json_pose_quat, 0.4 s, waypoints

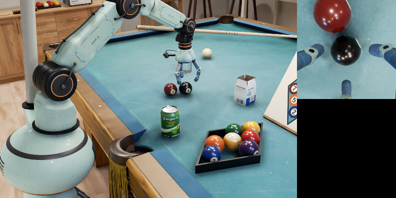R 585 140 83, 1 0 -100, 93 36 1, 79, tips 0 -48 147, 41 24 147, -41 24 147. Base. Camera -173 -1098 664, 37 83 -42, 90 -43 -6
{"arm": {"position": [0.585, 0.140, 0.083], "rotation": [0.004, 0.565, 0.825, 0.001], "gripper": 0.079, "thumb": [0.000, -0.048, 0.147], "index": [0.041, 0.024, 0.147], "middle": [-0.041, 0.024, 0.147]}, "base": [0.000, 0.000, 0.000]}

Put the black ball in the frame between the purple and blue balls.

{"arm": {"position": [0.585, 0.140, 0.076], "rotation": [0.005, 0.565, 0.825, 0.004], "gripper": 0.077, "thumb": [0.000, -0.045, 0.147], "index": [0.039, 0.023, 0.147], "middle": [-0.039, 0.023, 0.147]}}
